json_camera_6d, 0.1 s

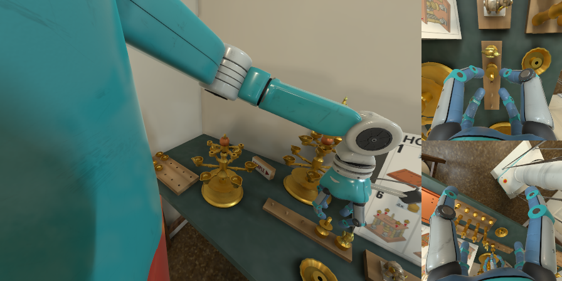R 248 208 -26, 0 88 47, -57 -39 72, 126, tips 0 -73 123, 72 0 123, 0 72 123, -72 0 123. L 303 179 347, 8 91 41, 5 40 -91, 38, tips 0 26 123, 26 0 123, 0 -26 123, -26 0 123. Base. Head 60 28. Camera 422, 0 -88 -47
{"right": {"position": [0.248, 0.208, -0.026], "rotation": [-0.821, 0.274, -0.501, -0.571, -0.386, 0.725], "gripper": 0.126, "thumb": [0.000, -0.073, 0.123], "index": [0.072, 0.000, 0.123], "middle": [0.000, 0.072, 0.123], "ring": [-0.072, 0.000, 0.123]}, "left": {"position": [0.303, 0.179, 0.347], "rotation": [0.995, -0.099, 0.016, 0.055, 0.402, -0.914], "gripper": 0.038, "thumb": [0.000, 0.026, 0.123], "index": [0.026, 0.000, 0.123], "middle": [0.000, -0.026, 0.123], "ring": [-0.026, 0.000, 0.123]}, "base": [0.000, 0.000, 0.000], "head": [1.048, 0.492]}

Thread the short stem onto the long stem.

{"right": {"position": [0.248, 0.208, -0.026], "rotation": [-0.821, 0.275, -0.500, -0.571, -0.386, 0.725], "gripper": 0.126, "thumb": [0.000, -0.073, 0.123], "index": [0.072, 0.000, 0.123], "middle": [0.000, 0.072, 0.123], "ring": [-0.072, 0.000, 0.123]}, "left": {"position": [0.302, 0.181, 0.348], "rotation": [0.995, -0.100, 0.016, 0.056, 0.403, -0.914], "gripper": 0.037, "thumb": [0.000, 0.025, 0.123], "index": [0.024, 0.000, 0.122], "middle": [0.000, -0.024, 0.122], "ring": [-0.024, 0.000, 0.123]}, "base": [0.000, 0.000, 0.000], "head": [1.048, 0.493]}
